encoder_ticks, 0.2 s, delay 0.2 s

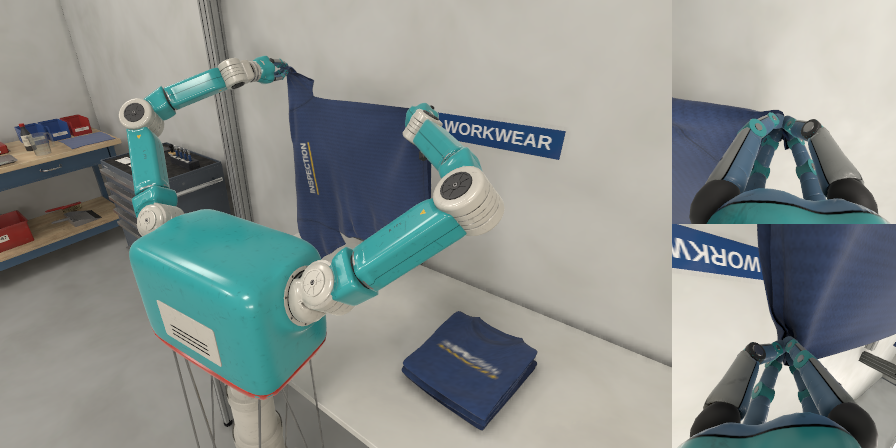R joints 137 79 -108 104 69 -24 9, 570 -217 726, 91 41 -11, -26 74 62, 1, tips 0 -5 123, 7 0 128, 0 10 126, -6 0 127. L joints 145 72 -109 88 -111 44 109, 587 283 823, 100 -3 -6, 6 73 68, 0, tips 0 4 124, 7 0 125, 0 -9 126, -7 0 127. Torso joints 559. Base. Camera -490 -671 1014, 71 51 -48, 56 -83 -4
3609,2950,815,3226,2833,1777,2151,1,0,-5,123,7,0,128,0,10,126,-6,0,127,3698,2867,811,3053,783,2551,3284,0,0,4,124,7,0,125,0,-9,126,-7,0,127,559,0,0,2048

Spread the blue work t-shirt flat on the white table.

3603,2945,818,3224,2813,1772,2165,0,0,19,105,-35,0,94,0,-28,93,34,0,94,3694,2862,811,3045,784,2548,3281,0,0,-21,105,-28,0,94,0,29,94,31,0,94,559,0,0,2048
